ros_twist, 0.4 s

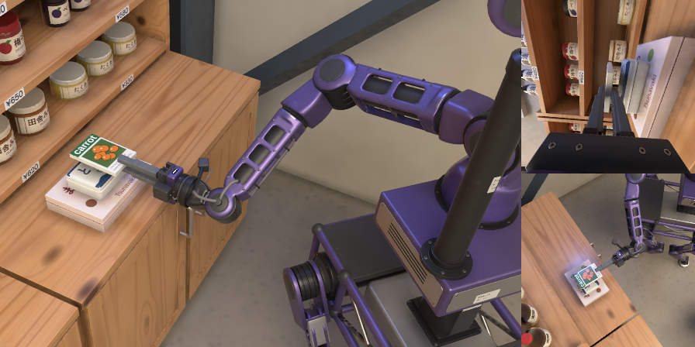R 431 587 122, 73 68 1, 1 1 -100, 11. Camera -609 753 1097, 66 -31 -69, -35 -93 8

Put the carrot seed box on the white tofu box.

twist: {linear: {x: 0.009, y: 0.011, z: -0.050}, angular: {x: 0.00, y: 0.00, z: 0.10}}
gripper: {position: 0.000}
